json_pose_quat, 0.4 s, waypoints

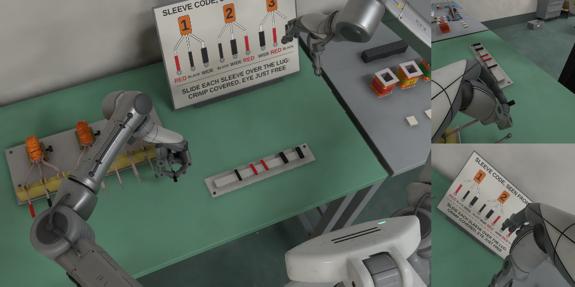R 599 -314 306, 0 0 -100, 100 0 0, 104, tips 9 -10 133, 25 112 135, 7 113 135, -11 113 131. L 561 54 61, -48 16 -86, 28 96 2, 0, tips 18 -42 123, 19 -58 124, 7 -47 71, -11 -45 64. Base. Camera 8 316 1211, 44 -30 -85, -49 -87 6
{"right": {"position": [0.599, -0.314, 0.306], "rotation": [0.001, -0.707, -0.707, 0.000], "gripper": 0.104, "thumb": [0.009, -0.010, 0.133], "index": [0.025, 0.112, 0.135], "middle": [0.007, 0.113, 0.135], "ring": [-0.011, 0.113, 0.131]}, "left": {"position": [0.561, 0.054, 0.061], "rotation": [0.257, -0.135, -0.956, -0.045], "gripper": 0.000, "thumb": [0.018, -0.042, 0.123], "index": [0.019, -0.058, 0.124], "middle": [0.007, -0.047, 0.071], "ring": [-0.011, -0.045, 0.064]}, "base": [0.000, 0.000, 0.000]}

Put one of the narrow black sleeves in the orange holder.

{"right": {"rotation": [0.002, -0.707, -0.707, 0.000]}, "left": {"position": [0.562, 0.052, 0.058], "rotation": [0.178, -0.073, -0.981, -0.018], "thumb": [0.019, -0.046, 0.121], "index": [0.020, -0.055, 0.122], "ring": [-0.011, -0.045, 0.063]}}
